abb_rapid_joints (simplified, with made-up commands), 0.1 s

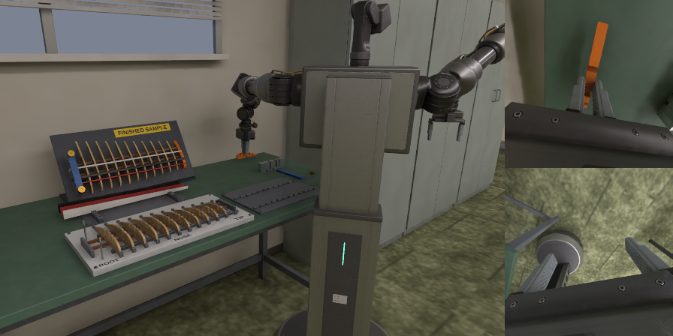R joints -49 140 31 110 -53 19 142, 493 -386 1028, 0 0 -100, 13 -99 0, 110. L joints 89 41 -124 45 -64 23 -116, 592 554 875, -1 1 -100, -58 -82 0, 13. Torso joints 772. Base. Camera -1281 3 1383, 92 25 -29, 26 -96 0
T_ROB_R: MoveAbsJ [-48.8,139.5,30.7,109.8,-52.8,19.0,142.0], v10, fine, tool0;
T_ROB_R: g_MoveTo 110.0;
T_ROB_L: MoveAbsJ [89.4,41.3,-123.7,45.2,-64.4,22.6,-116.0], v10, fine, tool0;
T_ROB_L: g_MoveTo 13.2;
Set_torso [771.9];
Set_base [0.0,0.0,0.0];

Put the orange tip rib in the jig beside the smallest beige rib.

T_ROB_L: MoveAbsJ [93.4,49.5,-117.9,66.5,-68.0,11.9,-106.7], v1000, fine, tool0;
T_ROB_L: g_MoveTo 0.2;
